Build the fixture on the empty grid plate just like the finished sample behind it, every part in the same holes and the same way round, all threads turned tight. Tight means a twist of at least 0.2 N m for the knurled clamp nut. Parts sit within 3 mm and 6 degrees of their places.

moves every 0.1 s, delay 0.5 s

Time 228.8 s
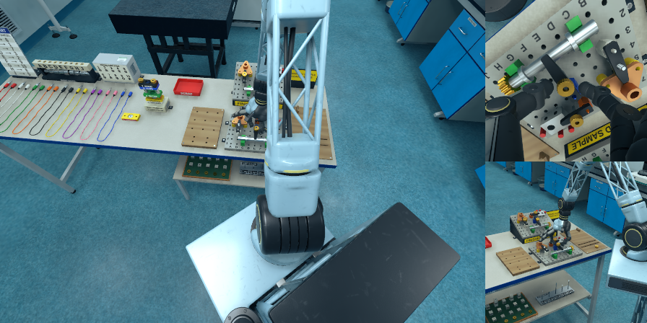C558 R512697424494600505426492567036t500470676i530623658m500528678r470623658e513526365

R499500500500455500500
R501500500500456500500
R500500500500456500500
R500501500498465503500
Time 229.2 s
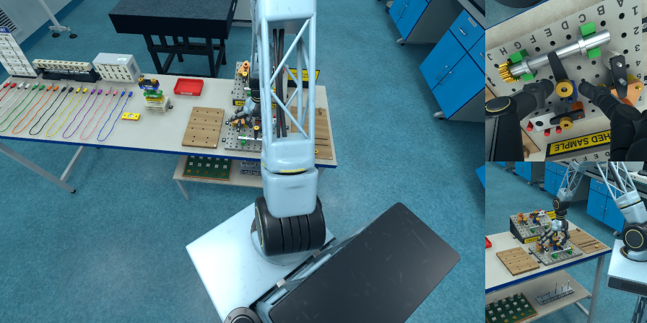C558 R511696424500600500404500527035t500470676i530624657m500528678r470625657e514527366

R501500500496482508500e532506506
R503500501495496509500
hold
R499500500499501502500
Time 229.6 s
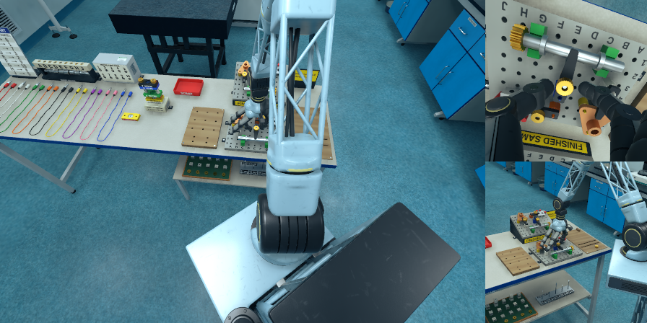C558 R511697424500600500404500472035t500470676i530624657m500528678r470625657e523527366

hold
hold
hold
hold
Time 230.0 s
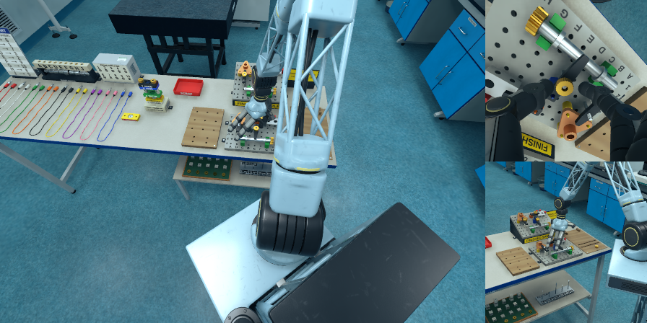C558 R512697424492600495414490450035t500470676i530624657m500528678r470625657e533529368

R502500500t500503500m500496500
R503500500t500505500m500495500
Rm500495500
R501500500500501500500t500504500m500495500
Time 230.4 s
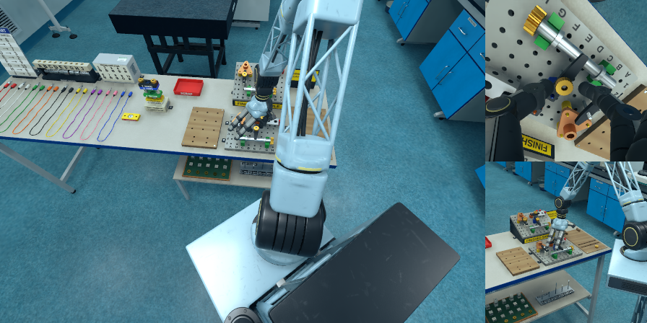C558 R512697424491599495414490451035t500470676i530624657m500528678r470625657e534529368

R500500500500508500500t500504500m500495500
R500500500500515500500t500504500m500499500
R500500500500519500500t500499500m500499499
R500500500500520500500t500506498i500497502m500487495r500497503
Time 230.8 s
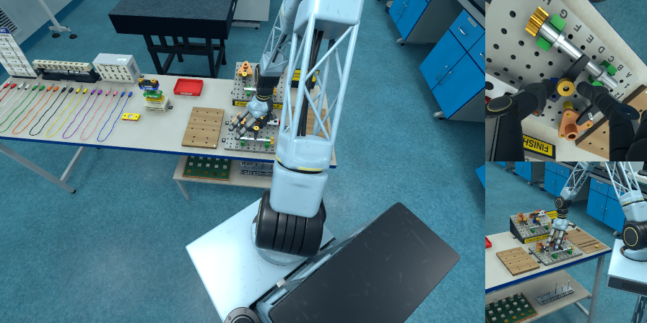C558 R512697424491599495414490451027t500474676i530624657m500524678r470625657e534529368

R500500499500520500500t500514495i500493506m500475490r500494505
R500499499501519500500t500520492i500493506m500468486r500493506
R501499500501519500500i500492506r500492506
R501499500500520500500t500519492i500492506r500492506
